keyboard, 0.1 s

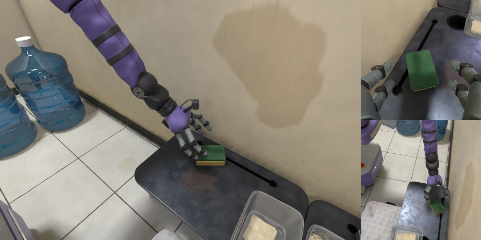R 68 437 420, 67 72 -15, -22 1 -97, 97, tips 19 -56 147, 18 56 146, -18 57 147, -18 -56 147. Camera 749, 0 64 77, 100 1 0

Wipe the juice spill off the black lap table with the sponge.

> a11 r13 w3
